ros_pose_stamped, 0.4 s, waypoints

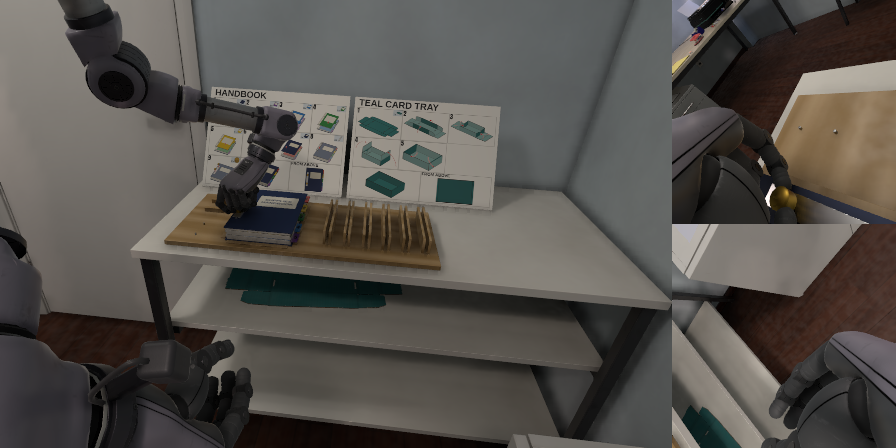R 273 -207 183, 37 90 -23, 26 -34 -91, 16, tips 15 31 124, 22 62 125, 5 62 125, -12 63 122, -31 63 109. L 287 373 52, 1 -1 -100, 85 52 1, 4, tips 15 -32 108, 22 -58 109, 5 -45 63, -12 -43 56, -28 -40 51. Base. Camera 297 -485 491, 23 85 -48, 97 -23 5
right_pose: {position: {x: 0.2734, y: -0.2068, z: 0.1833}, orientation: {x: -0.784, y: 0.006, z: -0.232, w: 0.576}}
right_gripper: {position: 0.0160}
right_thumb: {thumb_x: 0.0151, thumb_y: 0.0312, thumb_z: 0.1243}
right_index: {index_x: 0.0218, index_y: 0.0622, index_z: 0.1253}
right_middle: {middle_x: 0.0050, middle_y: 0.0621, middle_z: 0.1252}
right_ring: {ring_x: -0.0122, ring_y: 0.0626, ring_z: 0.1217}
right_little: {little_x: -0.0315, little_y: 0.0633, little_z: 0.1088}
left_pose: {position: {x: 0.2874, y: 0.3726, z: 0.0523}, orientation: {x: 0.490, y: 0.872, z: 0.001, w: 0.007}}
left_gripper: {position: 0.0043}
left_thumb: {thumb_x: 0.0150, thumb_y: -0.0319, thumb_z: 0.1085}
left_index: {index_x: 0.0218, index_y: -0.0575, index_z: 0.1090}
left_middle: {middle_x: 0.0050, middle_y: -0.0449, middle_z: 0.0626}
left_ring: {ring_x: -0.0118, ring_y: -0.0434, ring_z: 0.0556}
left_little: {little_x: -0.0278, little_y: -0.0404, little_z: 0.0509}
base: {forward: 0.0000, left: 0.0000, turn_left: 0.000}

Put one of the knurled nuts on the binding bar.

right_pose: {position: {x: 0.2730, y: -0.2068, z: 0.1832}, orientation: {x: -0.784, y: 0.005, z: -0.232, w: 0.576}}
right_thumb: {thumb_x: 0.0155, thumb_y: 0.0311, thumb_z: 0.1244}
right_index: {index_x: 0.0222, index_y: 0.0629, index_z: 0.1253}
right_middle: {middle_x: 0.0050, middle_y: 0.0623, middle_z: 0.1258}
right_ring: {ring_x: -0.0124, ring_y: 0.0628, ring_z: 0.1218}
right_little: {little_x: -0.0312, little_y: 0.0634, little_z: 0.1088}
left_pose: {position: {x: 0.2858, y: 0.3713, z: 0.0533}, orientation: {x: 0.558, y: 0.830, z: 0.000, w: 0.000}}
left_gripper: {position: 0.0000}
left_thumb: {thumb_x: 0.0175, thumb_y: -0.0433, thumb_z: 0.1033}
left_index: {index_x: 0.0209, index_y: -0.0469, index_z: 0.1030}
left_middle: {middle_x: 0.0050, middle_y: -0.0449, middle_z: 0.0620}
left_ring: {ring_x: -0.0117, ring_y: -0.0435, ring_z: 0.0555}
left_little: {little_x: -0.0276, little_y: -0.0405, little_z: 0.0509}
base: {forward: 0.0000, left: 0.0001, turn_left: 0.000}
